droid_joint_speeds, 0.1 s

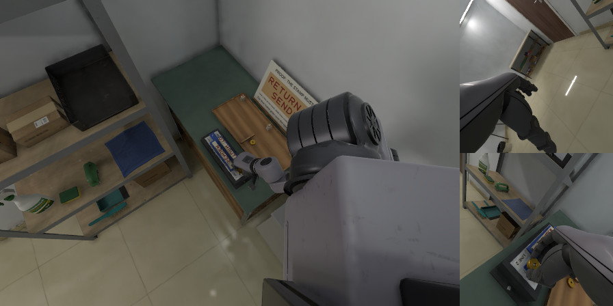R joints -49 12 98 -46 -26 82, 158 -374 861, 3 -2 -100, 83 -55 4, 21, tips 16 28 125, 22 64 125, 5 64 126, -12 42 56, -28 40 51. L joints -34 4 123 146 57 -149, 276 280 932, -1 34 -94, -92 -37 -12, 96, tips 15 12 123, 26 -105 124, 5 -106 125, -16 -106 122, -40 -102 103. Torso joints 661. Base. Head -83 66. Camera 167 -59 1751, 5 -41 -91, -99 -12 0

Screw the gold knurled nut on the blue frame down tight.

[0.50, -0.58, 0.05, 0.07, -1.71, 0.96, 0.94, 0.000, 0.000, 0.000, 0.000, 0.000, 0.000, 0.000, 0.000, 0.000, 0.000, 0.000, 0.000, 0.000, 0.000, 0.000, 0.00, -0.01, 0.00, 0.00, 0.00, 0.00, 0.00, 0.000, 0.000, 0.000, 0.000, 0.000, 0.000, 0.000, 0.000, 0.000, 0.000, 0.000, 0.000, 0.000, 0.000, 0.000, 0.001, 0.000, 0.000, 0.00, 0.00, 0.00]
